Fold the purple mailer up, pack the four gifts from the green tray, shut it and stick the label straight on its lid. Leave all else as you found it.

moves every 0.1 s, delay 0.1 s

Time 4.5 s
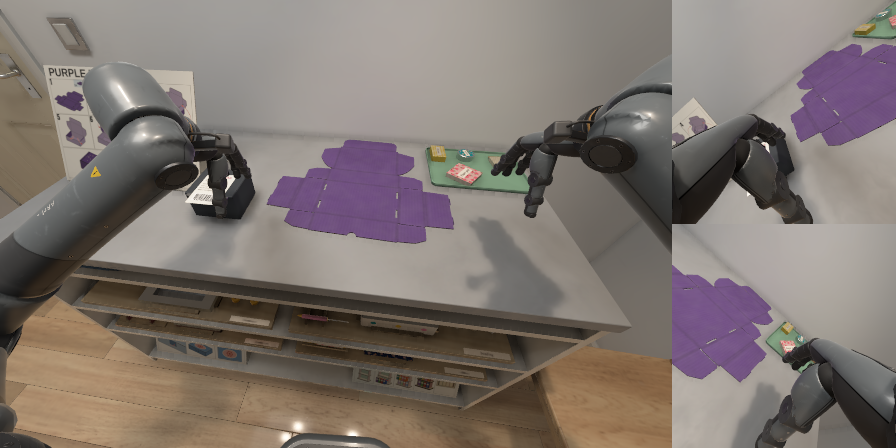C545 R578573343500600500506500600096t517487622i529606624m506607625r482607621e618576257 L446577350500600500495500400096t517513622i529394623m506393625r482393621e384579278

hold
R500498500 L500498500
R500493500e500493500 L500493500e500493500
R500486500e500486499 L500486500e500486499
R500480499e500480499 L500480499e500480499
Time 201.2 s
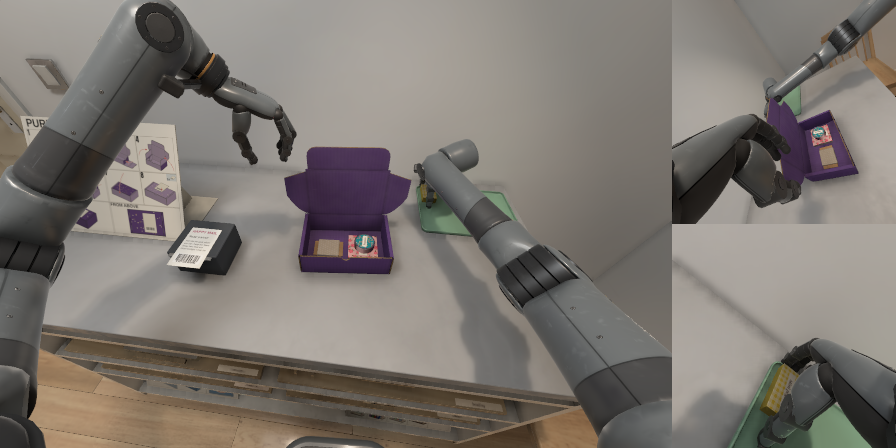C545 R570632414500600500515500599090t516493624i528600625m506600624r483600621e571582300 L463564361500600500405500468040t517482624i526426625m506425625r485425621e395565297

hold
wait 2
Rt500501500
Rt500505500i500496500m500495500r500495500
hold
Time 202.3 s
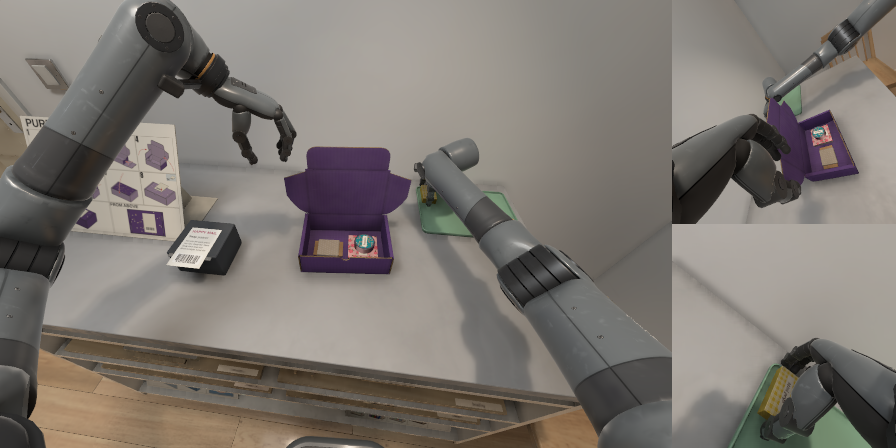C545 R570631414500600500515500599081t517501624i528600625m506598624r483594621e571582300 L463564361500600500405500468040t517482624i526426625m506425625r485425621e395565297

Rt500505500
Rt500505500
Rt500505500
Rt500505500
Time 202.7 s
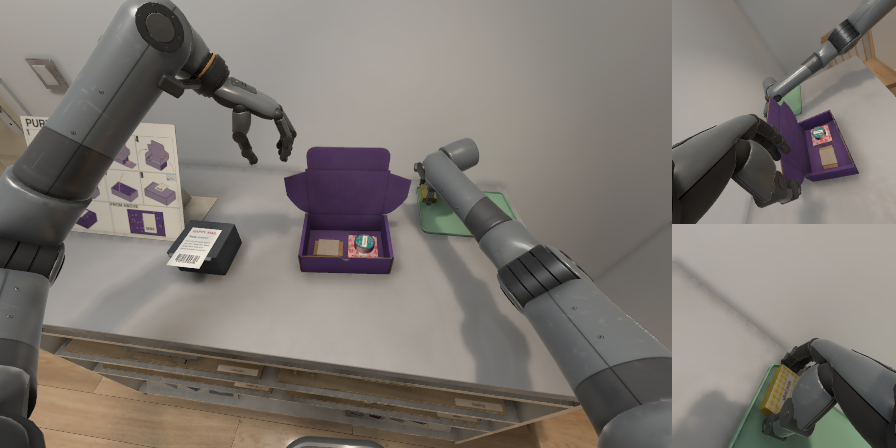C545 R570631414500600500515500599077t517505624i528600625m506599624r483596621e571582300 L463564361500600500405500468040t517482624i526426625m506425625r485425621e395565297

Rt500504500
Rt500504500
Rt500502500i500499500m500499500
Rt501508500i500496501m500497500r500499500
Rt501513499i500493501m500495500r500498500
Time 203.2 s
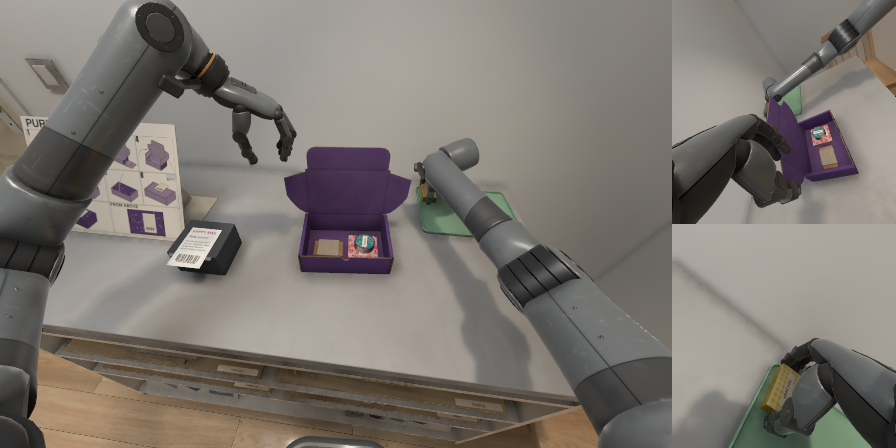C545 R570631414500600500515500599074t517508624i528599625m506598624r483596621e571582300 L463564361500600500405500468040t517482624i526426625m506425625r485425621e395565297

Rt501515499i500492501
Rt501515499i500492501m500494500r500497500
Rt501515499i500492501m500493500
Rr500497500
Ri500492500m500493500r500497500
Rr500497501
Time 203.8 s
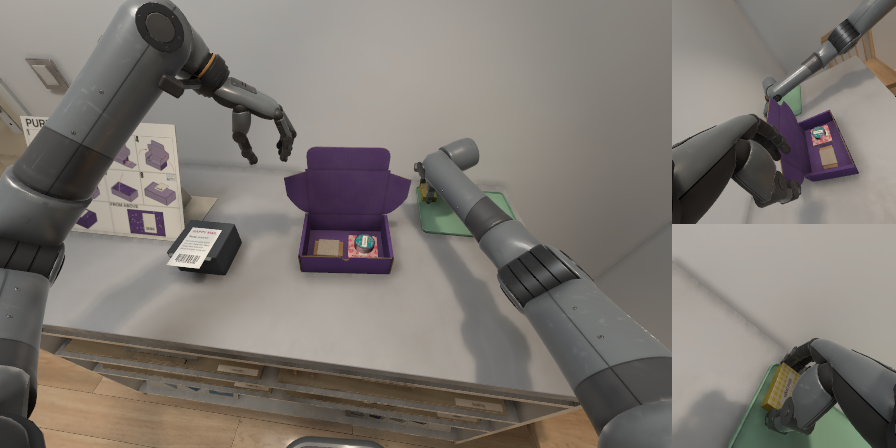C545 R570631414500600500515500599067t516512624i528596625m506596624r483594621e571582300 L463564361500600500405500468040t517482624i526426625m506425625r485425621e395565297

Rr500497501
R500498500
R500492499
R500482499t502516498i500492501r500498500
R500472499t502516498i499491501m500493500r500499500
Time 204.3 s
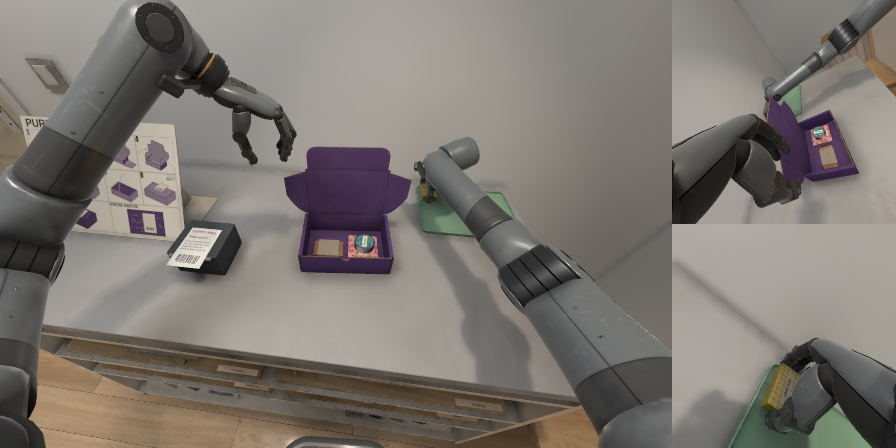C545 R570630413500600500515500599067t516512624i528595625m506595624r483593621e572582300 L463564361500600500405500468040t517482624i526426625m506425625r485425621e395565297

R498470490r500499500
R493476472501499502500t501515498m500492500
R492483457501498502500r500499500
R492484451501497502500
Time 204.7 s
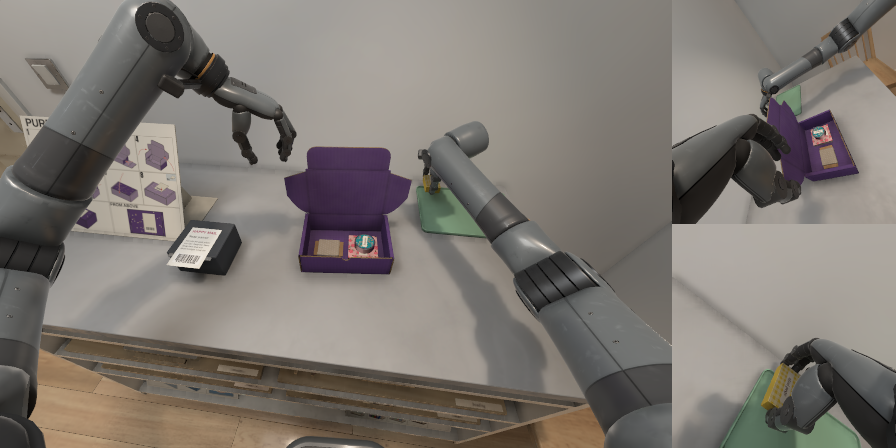C546 R569619408499600501514499599064t517514624i528594625m506595624r484590621e579585295 L463564361500600500405500468040t517482624i526426625m506425625r485425621e395565297

R491485450501497502500
R489486451500498502500e524517468
R487487451499498502500m500493500r500499500
R484487451499497501500
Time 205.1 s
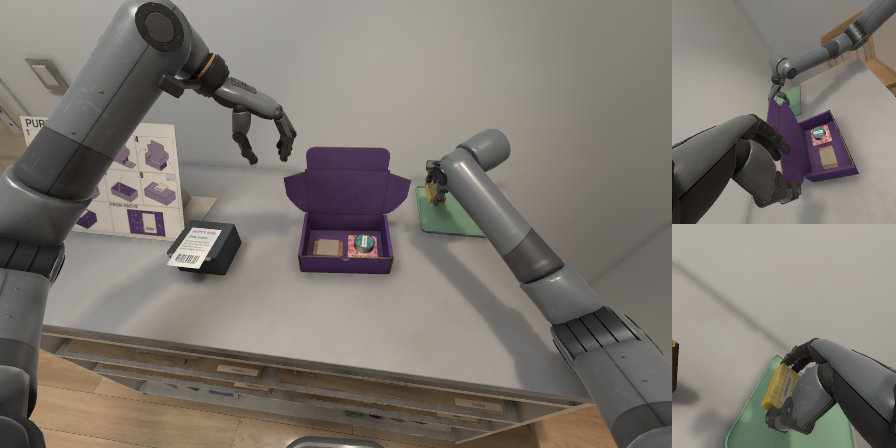C545 R565612387497600504511496599064t517513624i528594625m506595624r484590621e590595281 L463564361500600500405500468040t517482624i526426625m506425625r485425621e395565297

R481488453
R476489455499498501500
R470491458r500499500
R464492463499498500500
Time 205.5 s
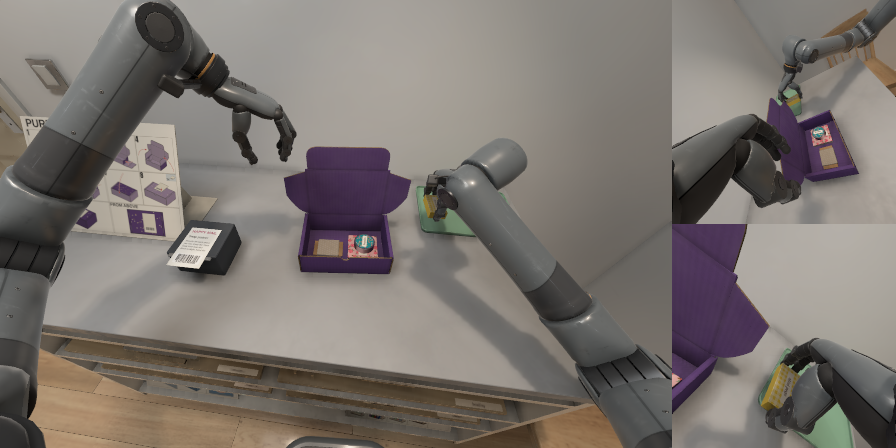C545 R556606367496600504508496600064t517513624i528594625m506595624r484589621e595601270 L463564361500600500405500468040t517482624i526426625m506425625r485425621e395565297

R457495470
R452497477498499499500
R449499484498499499500
R448501490499499499500
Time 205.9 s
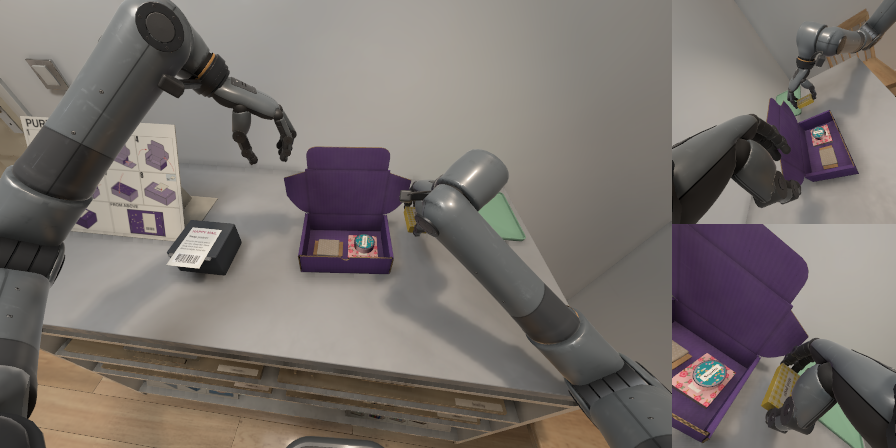C545 R539604354496600503506497600064t517513624i528594625m506595624r484588621e591604271 L463564361500600500405500468040t517482624i526426625m506425625r485425621e395565297

R448504497499499499500i500491501r500499500
R447505501498499499500e471495526
R447506505499499499500
R448506508499499499500i500491501r500498500
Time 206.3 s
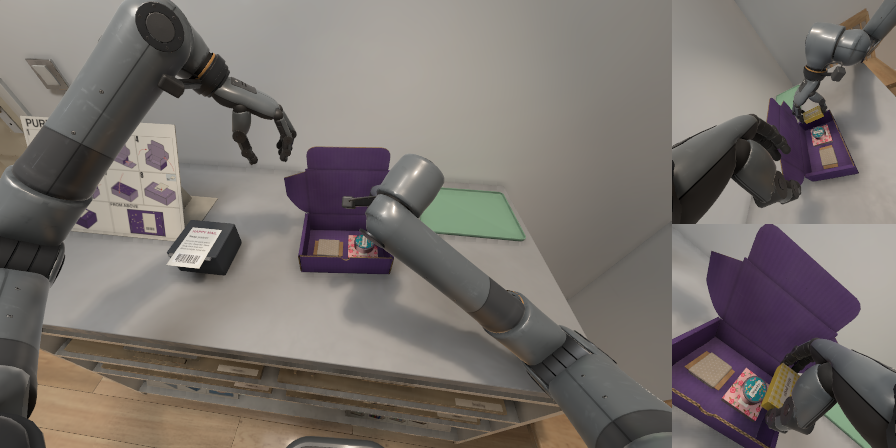C545 R517605352498600501505499600064t517513624i528594625m506595624r484588621e579603280 L463564361500600500405500468040t517482624i526426625m506425625r485425621e395565297

R449507510499499499500
R450507512500500499500
R462505510500500499500i500491501r500501500
R481502504
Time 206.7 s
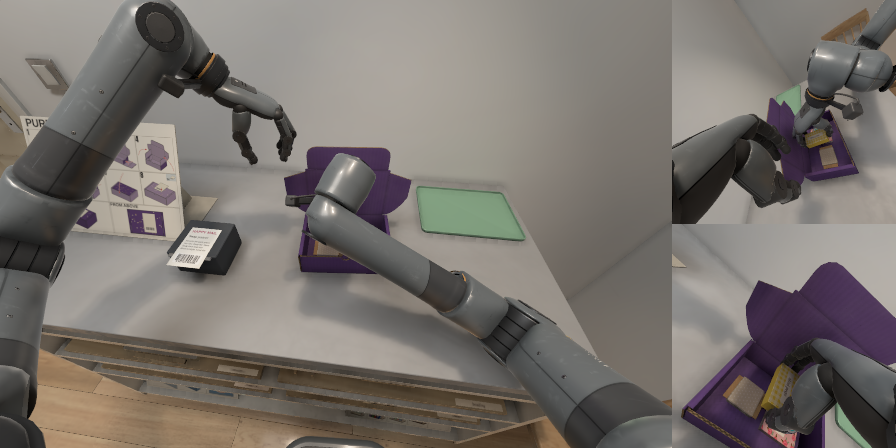C545 R495608356500600500505500600064t517513624i528594625m506595624r484586621e564600290 L463564361500600500405500468040t517482624i526426625m506425625r485425621e395565297

R496501501
hold
hold
hold
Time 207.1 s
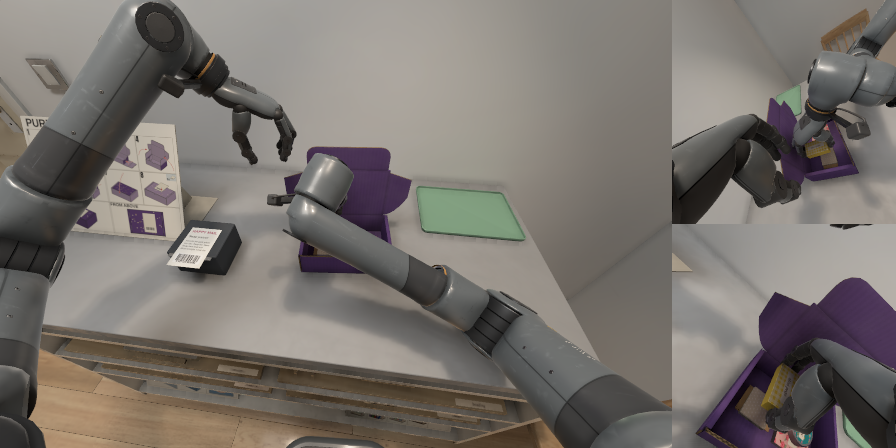C545 R490609357500600500504500600064t517513624i528594625m506595624r484587621e560599292 L463564361500600500405500468040t517482624i526426625m506425625r485425621e395565297

R501513500
R502526500
R503532501
R502530502e507507493
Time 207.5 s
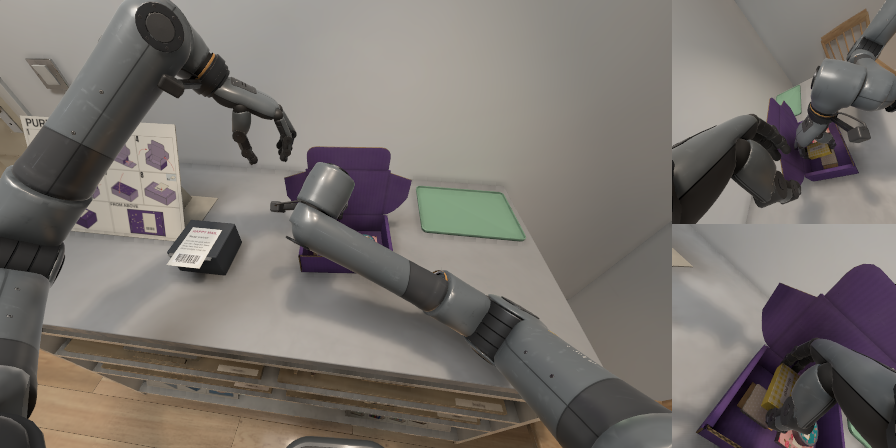C545 R491614357500600500504500600064t517513624i528594625m506595624r484587621e561601290 L463564361500600500405500468040t517482624i526426625m506425625r485425621e395565297

R501523502501500500500e505504495
R500515501
hold
R500502499
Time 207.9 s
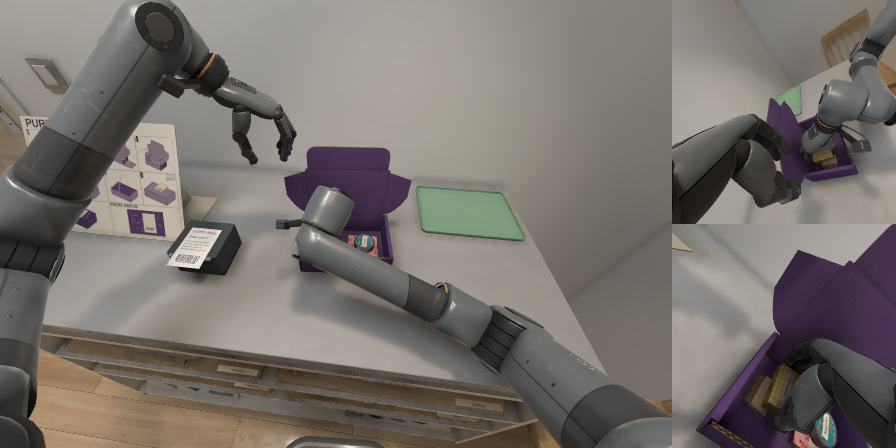C545 R491624358500600500504500600064t517513624i528594625m506595624r484587621e563603287 L463564361500600500405500468040t517482624i526426625m506425625r485425621e395565297

R500500500
hold
hold
R500502500
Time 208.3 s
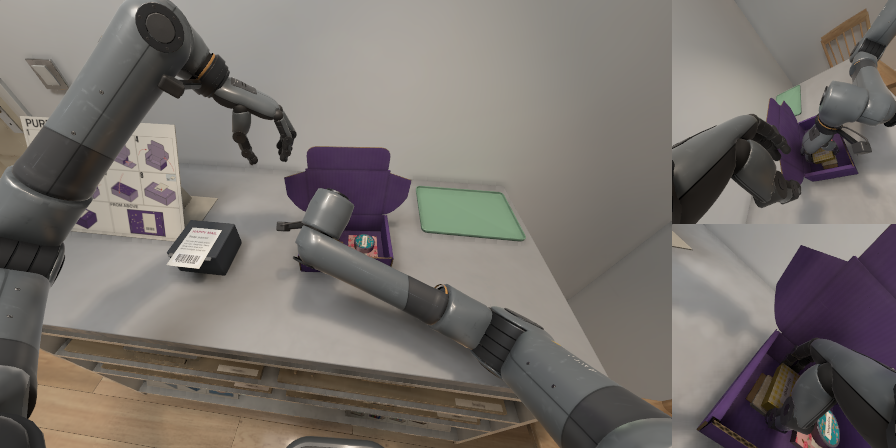C545 R491625358500600500504500600064t517513624i528594625m506595624r484587621e563604287 L463564361500600500405500468040t517482624i526426625m506425625r485425621e395565297

R500504500
R500506500
R500506500
R500506500
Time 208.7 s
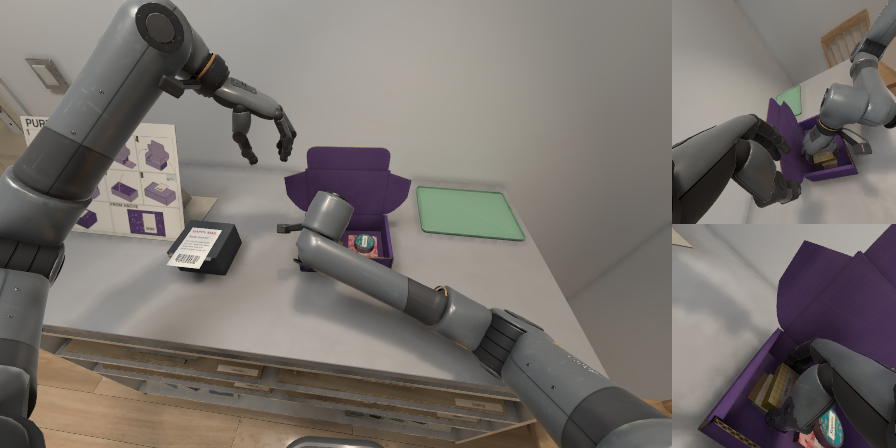C545 R491627358500600501504499600064t517513624i528594625m506595624r484587621e563604286 L463564361500600500405500468040t517482624i526426625m506425625r485425621e395565297

R500500500
hold
R500500500
hold
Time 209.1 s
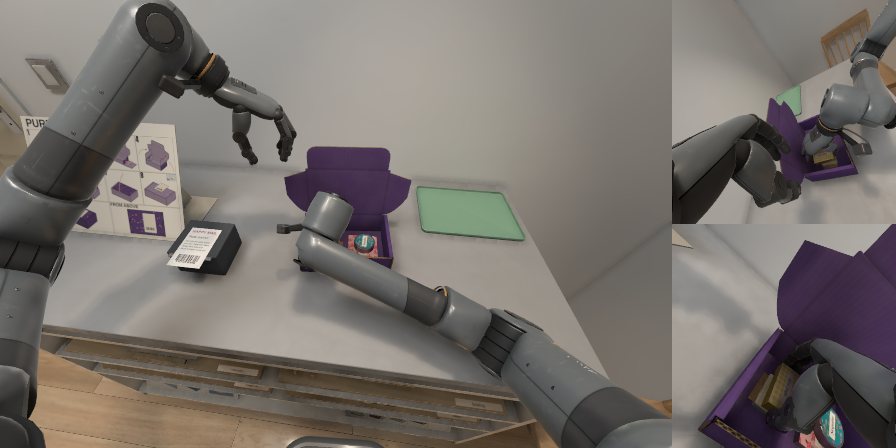C546 R491627358500600501504499600064t516513624i528594625m506595624r484587621e563604286 L463564361500600500405500468040t517482624i526426625m506425625r485425621e395565297

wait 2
R501499500
Rt501512499i500493501m500495500
Rt500504500i500498500m500498500
Rt500499500i500501500m500501500
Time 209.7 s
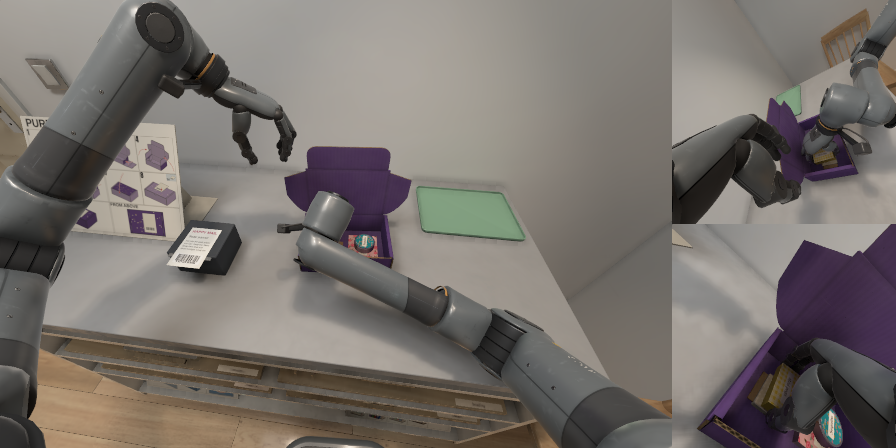C545 R491626358500600500504500600064t516513624i528594625m506595624r484587621e563604286 L463564361500600500405500468040t517482624i526426625m506425625r485425621e395565297

Rt500499500i500501500m500501500r500502500
Rt500499500i500502500m500502500r500503500
Rt500498500i500502500m500503500r500503500
Rt500496500i500504500m500505500r500504500
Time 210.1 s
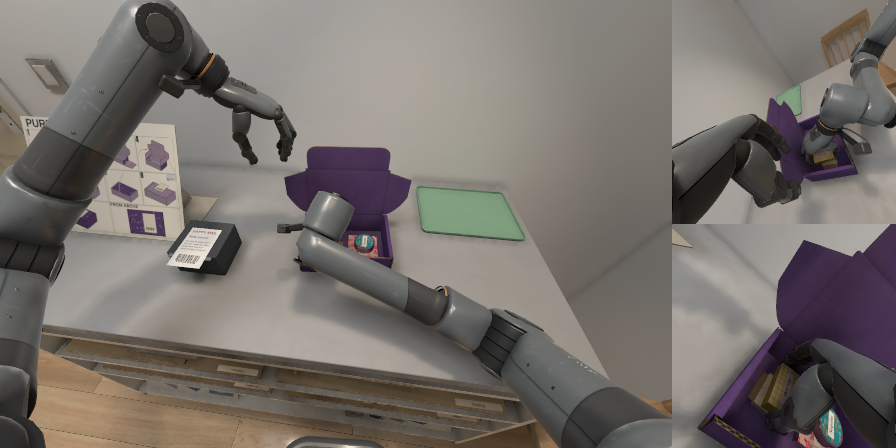C545 R491626358500600500504500600069t516511624i528597625m506597624r484589621e563604286 L463564361500600500405500468040t517482624i526426625m506425625r485425621e395565297

Ri500502500m500505500
Rt500498500i500499500
Ri500497500r500501500
Ri500497500
Ri500497500
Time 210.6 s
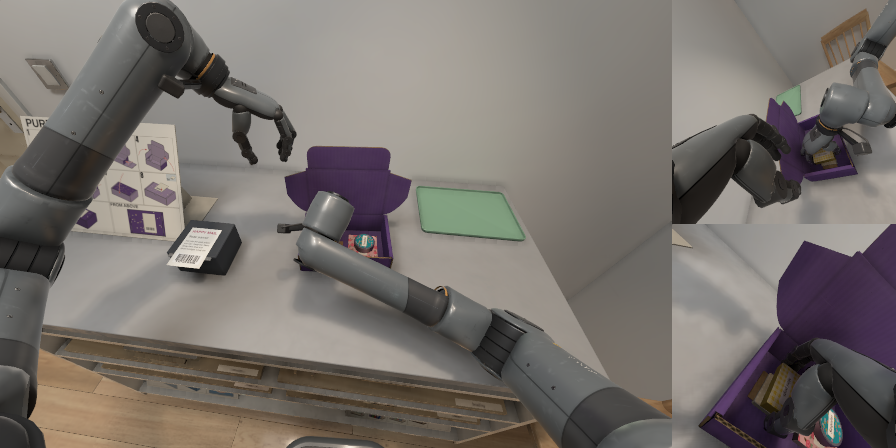C545 R491626358500600500504500600075t516507624i528597625m506601625r483593621e563604286 L463564361500600500405500468040t517482624i526426625m506425625r485425621e395565297

Ri500497500
hold
hold
hold
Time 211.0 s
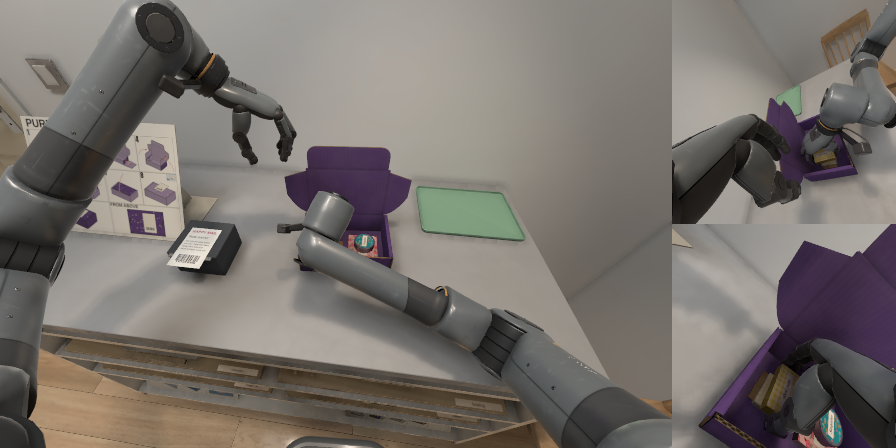C545 R491626358500600500504500600073t516507624i528594625m506601625r483593621e563604286 L463564361500600500405500468040t517482624i526426625m506425625r485425621e395565297

R499486500m500500499 L506506499503506504500t500504500i500495500m500495500r500495500
R499471500499500500500t501501500i500497500m500498500r500499500 L512512499506512507500t500507500i501493500m500493500r499493500
R499460499499499500500t501503500i499492500m500492500r501493500 L514513499507515508500
R500460497500497499500i499489500m500487501r501489500 L513511500507516508500
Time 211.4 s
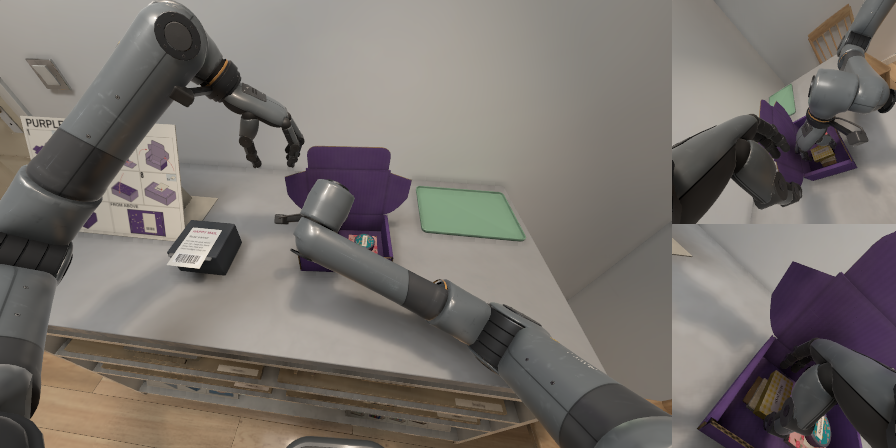C545 R491618358500600500504500600071t516508624i528592625m506600624r483592621e562603288 L466567361494600506402496479050t517486624i527420625m506420625r484420621e397566298

R501473493502492498500t500503500i500495500m500488500r500496500 L512509500507516508500
R502489491504488497500i500496500m500488500r500496499 L511508500506516507500
R503498491505485496500t500504500m500501500 L511507500506516506500
R504500491504483495500t500500499m500499500r500498500e521498496 L510506501506516506500
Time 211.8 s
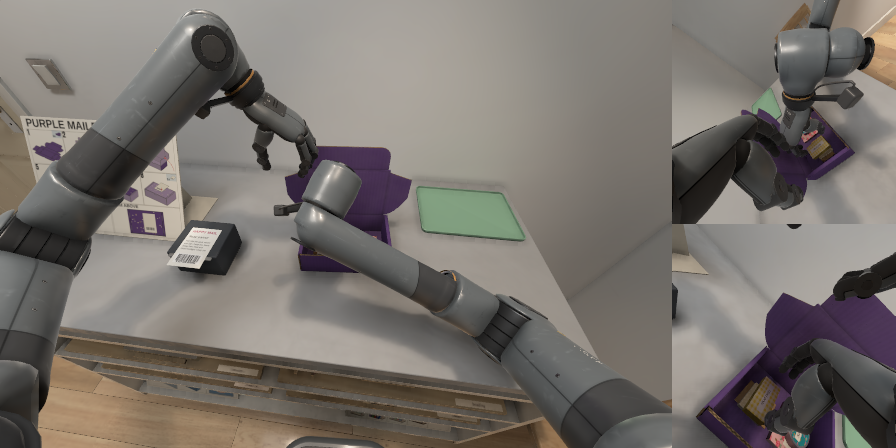C545 R491609355503600504491496600056t517511624i527583625m506585625r484584621e563600290 L471571362486597518401486501053t517488624i527419625m506418625r484418621e401565301

R504500491504482495500t500501500i500499500m500499500r500499500e522497496 L507506503505516506500
R505499492504482496500t500506500i500496500m500494500 L506505503504517505500
R506498492504483496500t500499500i500499500m500496500 L506505503504517504500
R507496493504483496500t500498500 L505505504504517504500
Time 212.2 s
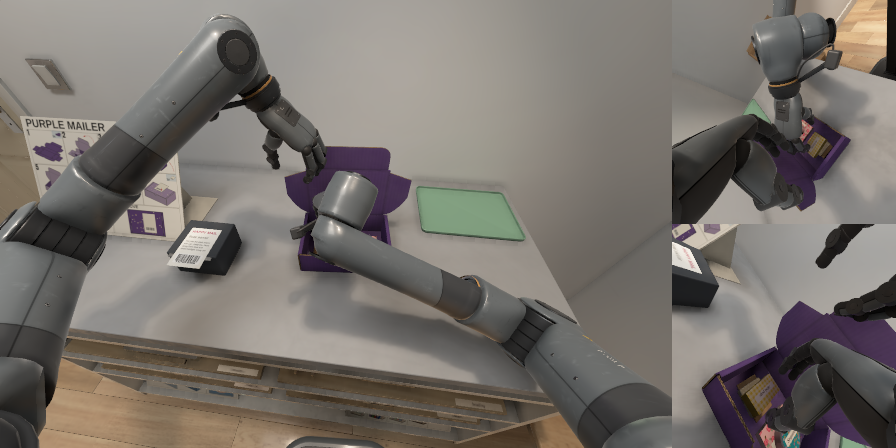C545 R493609352508599512465491593050t517515624i527580625m506583625r484582621e572599288 L474574363484594529406477524053t517488624i527419625m506418625r484418621e405565304

R507495494504483496500 L504504505504518504500
R508494494504482495500i500501500 L502505506504518504500
R509493495503482495500 L500506507503518504500
R509492496503483496500 L500506508503517504500
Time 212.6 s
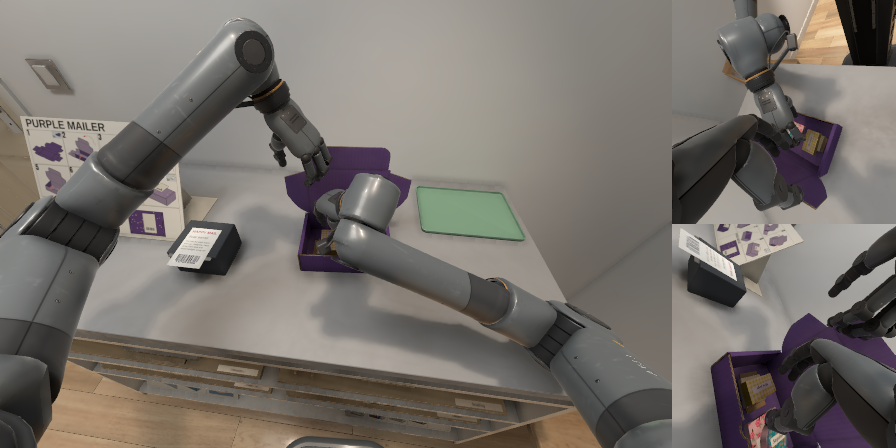C545 R497606349511597521441489580053t517512623i527581625m506582625r484582621e580597286 L475576366487592538417469546053t517488624i527419625m506418625r484418621e408564306

R510491497503483496500 L499508509502517503500
R511490497503483495500 L497509510502518503500
R511488498503482495500 L496510510502518503500e504494503
R511487499503482495500 L495511511501518503500e501488502
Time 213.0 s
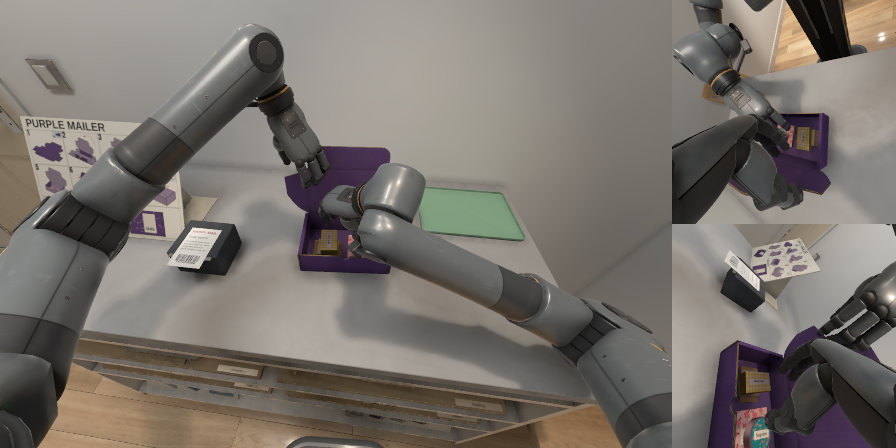C545 R501603348511595529422490561053t517512623i527582625m506582625r484582621e588593284 L475579370494590543434464565053t517488624i527419625m506418625r484418621e411563308

R512487499502483495500 L494512513501518502500e504492503
R513487500502483495500 L494512512501517502500e506497503
R513486502502483495500 L496508508501511501500
R514485503502483495500
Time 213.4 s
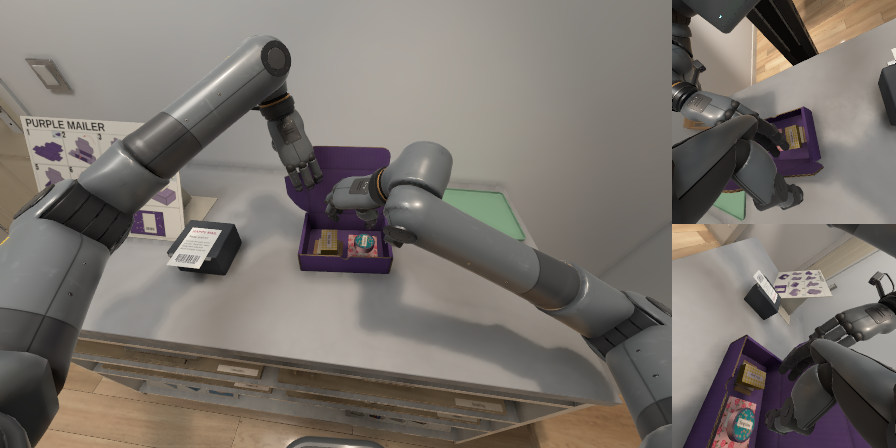C545 R506597348509593535408495538053t517512623i527582625m506582625r484582621e595587283 L473585375502589545453461579053t517488624i527419625m506418625r484418621e413560309

R514484503502483495500
R515484503502482494500
R515484504501482494500
R515484505501483494500
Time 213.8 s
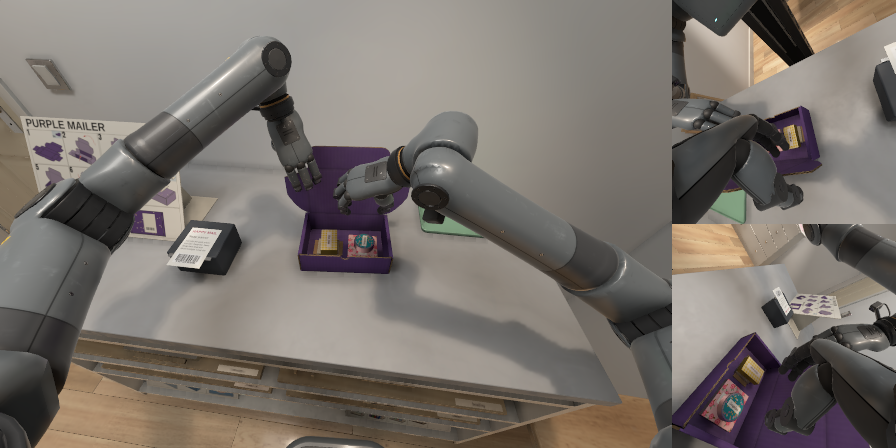C545 R512590350507591541401502512053t517512623i527582625m506582625r484582621e600580284 L473584376503589545454461580053t517488624i527419625m506418625r484418621e414560310

R515484507501483494500
R515485507501483493500
R515486508501483493500
R515487509501483493500
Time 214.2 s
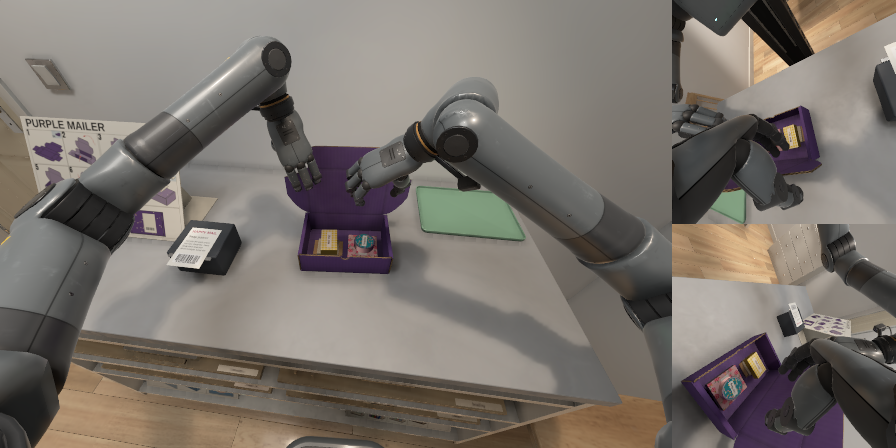C545 R518584353505590544402512487053t517512623i527582625m506582625r484582621e601573285 L473584376503589546454461580053t517488624i527419625m506418625r484418621e413560309

R515488510500483493500
R514489510500483493500
R514491511500483493500
R513493512500484492500
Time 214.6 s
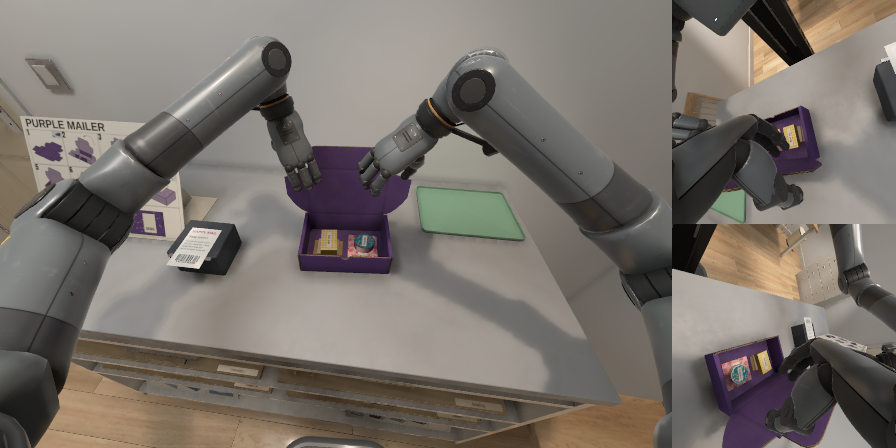C545 R525579357502589545410521462053t517512623i527582625m506582625r484582621e599567289 L473584376503589546454461580053t517488624i527419625m506418625r484418621e413560309

R512496513500484492500
R512499515500484492500
R511504516500484491500
R509508516499484490500
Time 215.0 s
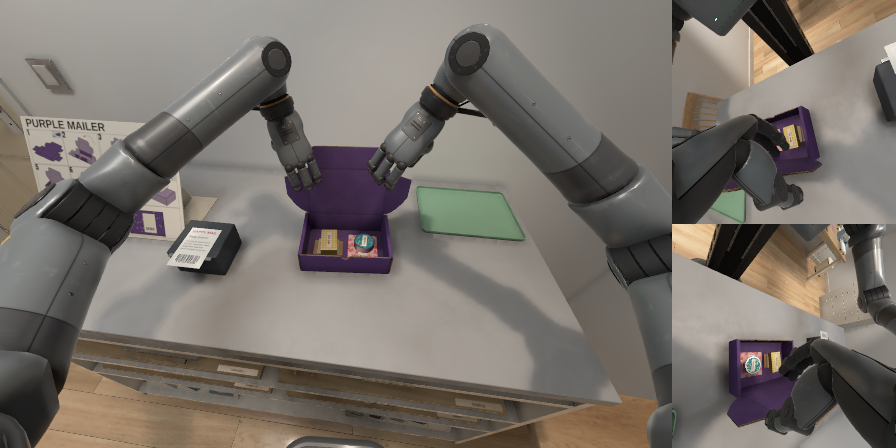C545 R530578363501589546425531441053t517512623i527582625m506582625r484582621e594562294 L473584376503589546454461580053t517488624i527419625m506418625r484418621e413560309

R507513517499484490500
R506515517500485491500
R504510510500491494500
R501503503
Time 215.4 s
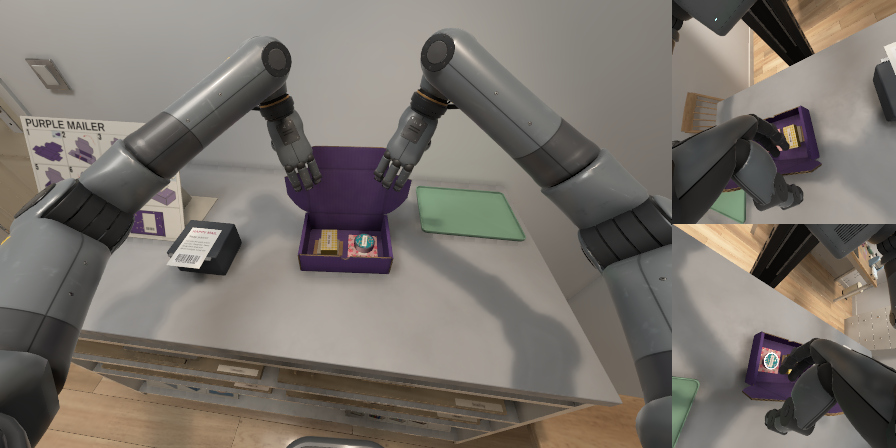C546 R533583370502589545445538426053t517512623i527582625m506582625r484582621e587559299 L473585376503589545454461580053t517488624i527419625m506418625r484418621e414560309

hold
hold
R500500500
hold
